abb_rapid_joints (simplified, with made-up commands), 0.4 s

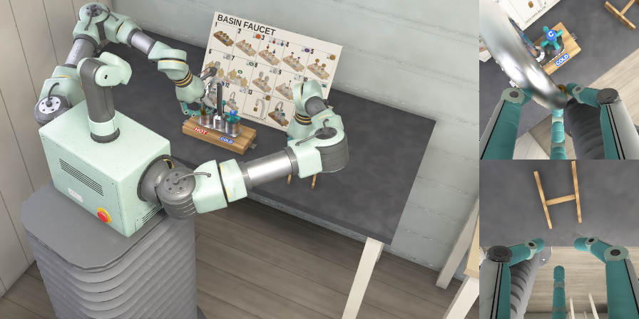R joints 105 41 -113 92 -107 92 -52, 540 -261 979, 0 0 -100, -33 -95 0, 50, tips 0 -32 146, 29 17 146, -29 17 146. L joints 104 33 -100 124 -128 85 -16, 476 72 1028, 36 -18 -91, 2 -98 20, 22, tips 0 19 146, 18 -8 146, -14 -11 145. Torso joints 382. Base. Camera -598 -828 2205, 58 40 -71, 60 -80 3
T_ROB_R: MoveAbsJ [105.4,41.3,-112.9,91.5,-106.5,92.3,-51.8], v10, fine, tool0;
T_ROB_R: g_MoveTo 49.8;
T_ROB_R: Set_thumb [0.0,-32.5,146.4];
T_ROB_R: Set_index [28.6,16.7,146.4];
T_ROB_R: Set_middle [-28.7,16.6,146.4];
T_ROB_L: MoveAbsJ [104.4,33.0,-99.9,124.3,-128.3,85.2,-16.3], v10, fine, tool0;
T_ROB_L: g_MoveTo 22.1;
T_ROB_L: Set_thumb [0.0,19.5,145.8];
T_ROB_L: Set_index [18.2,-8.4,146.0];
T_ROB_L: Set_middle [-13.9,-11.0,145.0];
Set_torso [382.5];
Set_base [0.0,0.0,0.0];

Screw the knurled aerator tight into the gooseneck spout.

T_ROB_R: g_MoveTo 50.2;
T_ROB_R: Set_thumb [0.0,-32.7,146.4];
T_ROB_R: Set_index [29.0,16.8,146.5];
T_ROB_R: Set_middle [-28.9,16.8,146.5];
T_ROB_L: MoveAbsJ [105.7,23.0,-100.5,121.8,-136.0,103.9,16.3], v100, fine, tool0;
T_ROB_L: g_MoveTo 6.5;
T_ROB_L: Set_thumb [0.0,-0.9,135.3];
T_ROB_L: Set_index [-8.1,4.1,129.1];
T_ROB_L: Set_middle [5.0,5.8,131.8];
